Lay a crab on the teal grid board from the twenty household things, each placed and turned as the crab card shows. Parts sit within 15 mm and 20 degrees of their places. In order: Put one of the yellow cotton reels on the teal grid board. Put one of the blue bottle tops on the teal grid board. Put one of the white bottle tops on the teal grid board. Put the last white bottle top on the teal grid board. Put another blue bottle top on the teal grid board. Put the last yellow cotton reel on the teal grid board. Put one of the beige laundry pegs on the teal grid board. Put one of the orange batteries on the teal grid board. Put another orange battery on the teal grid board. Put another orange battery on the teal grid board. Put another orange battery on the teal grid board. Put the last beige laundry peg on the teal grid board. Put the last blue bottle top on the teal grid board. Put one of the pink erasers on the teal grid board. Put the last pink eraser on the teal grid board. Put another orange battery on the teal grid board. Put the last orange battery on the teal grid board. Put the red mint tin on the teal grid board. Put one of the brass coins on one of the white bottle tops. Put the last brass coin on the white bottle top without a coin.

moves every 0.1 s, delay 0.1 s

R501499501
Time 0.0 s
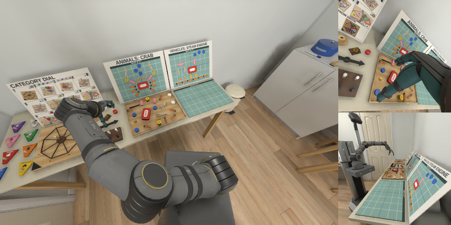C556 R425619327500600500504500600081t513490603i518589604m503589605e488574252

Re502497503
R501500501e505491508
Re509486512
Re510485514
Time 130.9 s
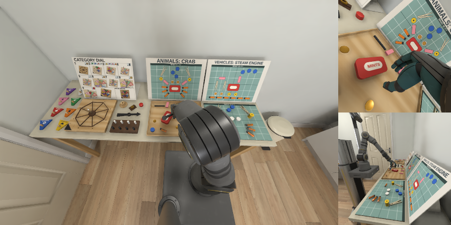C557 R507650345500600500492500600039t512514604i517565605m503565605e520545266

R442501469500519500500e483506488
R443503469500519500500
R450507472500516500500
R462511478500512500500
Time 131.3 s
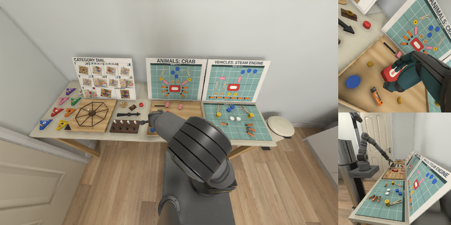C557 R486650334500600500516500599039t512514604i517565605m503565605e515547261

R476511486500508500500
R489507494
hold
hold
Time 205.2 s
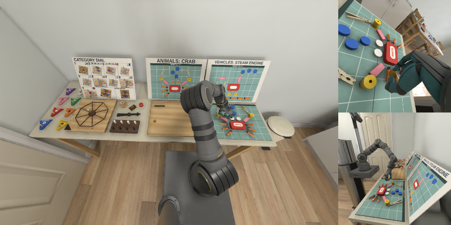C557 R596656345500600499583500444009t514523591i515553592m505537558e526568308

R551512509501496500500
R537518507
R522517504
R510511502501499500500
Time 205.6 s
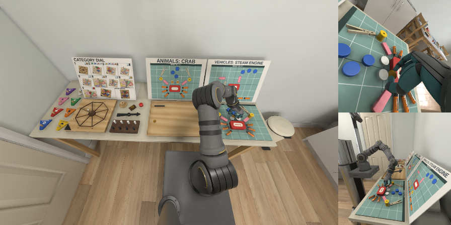C557 R613660348500600499585500448009t514523591i515553592m505537558e537574314

hold
hold
hold
hold
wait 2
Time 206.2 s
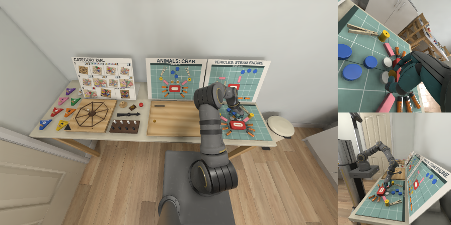C557 R615662348500600500586500448009t514523591i515553592m505537558e539576315

R499499500
hold
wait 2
R500507500
R500513500
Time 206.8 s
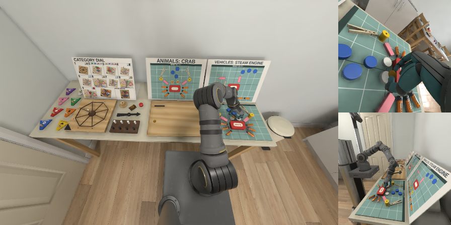C557 R614662348500600500586500448009t514523591i515553592m505537558e539576315

R501515500
R501512500
hold
hold
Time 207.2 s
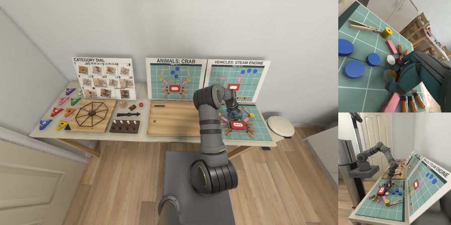C557 R614666348500600500586500448009t514523591i515553592m505537558e539578316

hold
Rt500501500
Rt500501500i500499500
Rt500499500i500501500
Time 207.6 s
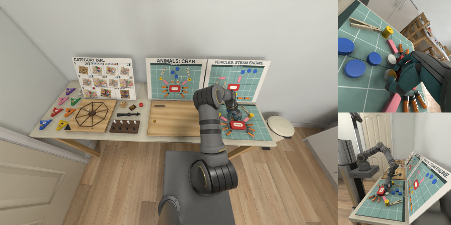C557 R614667348500600500586500448009t514523591i515553592m505537558e539578317

Rt500498500i500502500
Rt500497500i500503500
Rt499494501i499507500m500500502
Rt499496500i499507500m500500503
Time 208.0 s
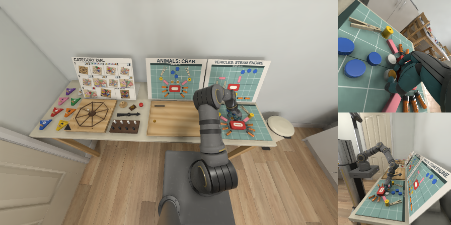C557 R614667348500600500586500448012t514522591i515555592m505537558e539578317

Rm500500504
hold
hold
Rm500500501
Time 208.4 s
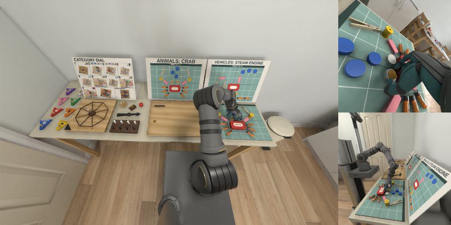C557 R614667348500600500586500448019t513518591i514562592m505537562e539578317

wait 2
R500491500
R498481500500499500500
R491468500500497500500
R481462500500494500500
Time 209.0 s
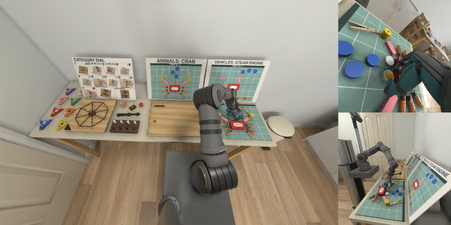C557 R614663348500600500586500449019t513518591i514562592m505537562e539577316

R465463499500488500500
R451471498499484500500
R440483498499480500500
R436493498499479500500
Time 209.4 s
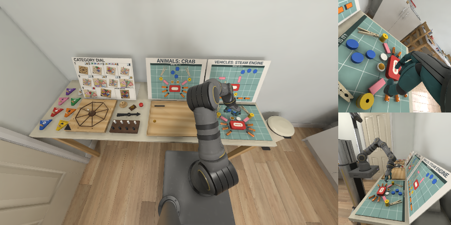C557 R601651348500600500593500462019t513518591i514562592m505537562e530566307

R435499498500479500500
R434500498500479500500
R434500499500478500500
R434500499499478501500
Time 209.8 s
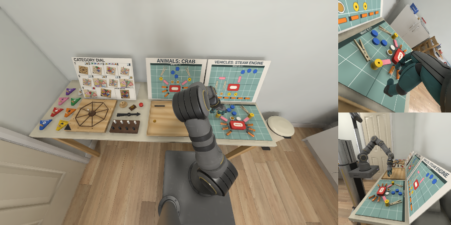C557 R578650347501600501599500488019t513518591i514562592m505537562e518558295

R435500498499478501500
R435500498499479501500
R435500498500479500500
R435500498500479500500
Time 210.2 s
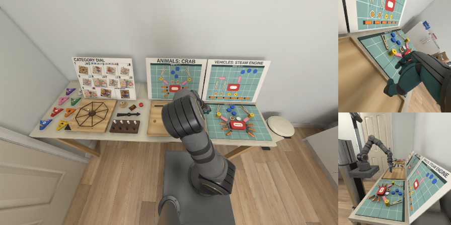C557 R554650347500600500599500515019t513518591i514562592m505537562e512554282

R435500499500478500500
R435500499499478501500
R435500499499478501500
R435500499500478501500
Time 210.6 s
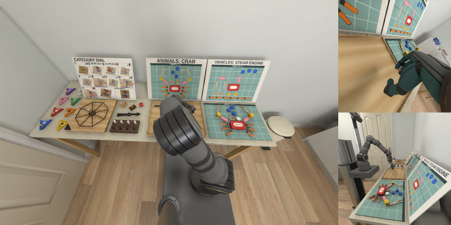C557 R531650346500600500591500541019t513518591i514562592m505537562e508553273

R435500498500478500500
R435500498500478500500
R435500498500478500500
R435500499500478501500
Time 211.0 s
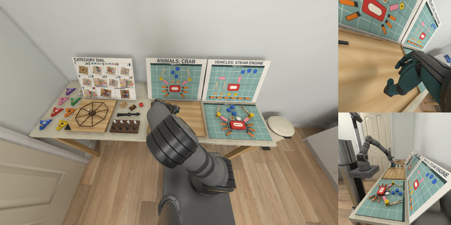C557 R507650345501600500577499564019t513518591i514562592m505537562e505554268

R436502499500479501500
R439504499500480501500
R451509499500484501500
R465512499500488501500
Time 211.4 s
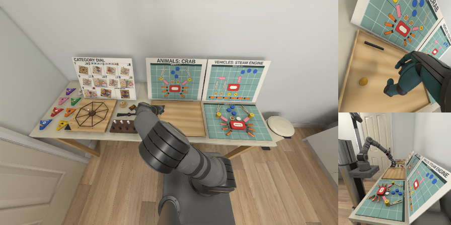C557 R484651345501600500558499581019t513518591i514562592m505537562e501557266

R482510500500493501500
R493505501
hold
hold
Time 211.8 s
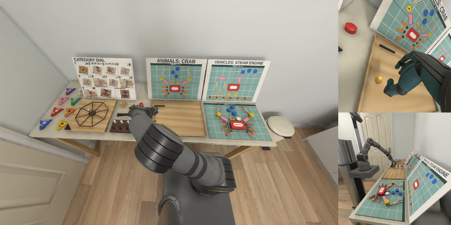C557 R478654345500600500551500586019t513518591i514562592m505537562e498560266

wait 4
R502499500
hold
hold
hold
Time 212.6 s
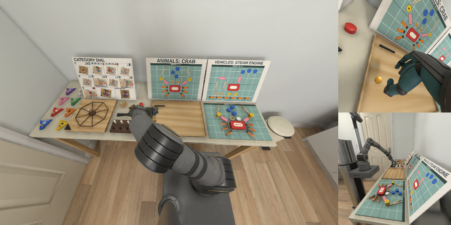C557 R478654345500600500551500586019t513518591i514562592m505537562e498560266

R500505501
R500512501
R501521501
R501528500
R502531500
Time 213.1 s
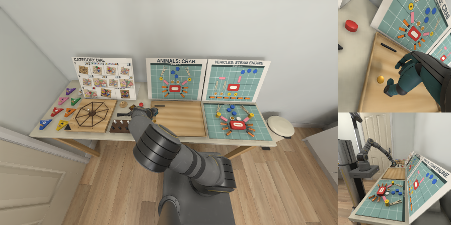C557 R478658345500600500551500586019t513518591i514562592m505537562e496562267

R501532500
R501526500
R501518500
R500509500
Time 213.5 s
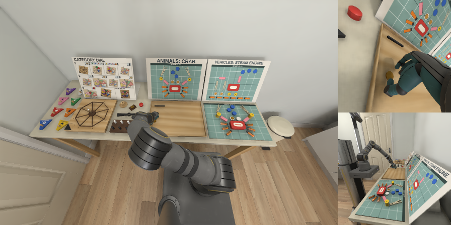C557 R478669345500600500551500586019t513518591i514562592m505537562e491569269

hold
hold
Rt501503500i500497500
Rt501505500i500495500
hold
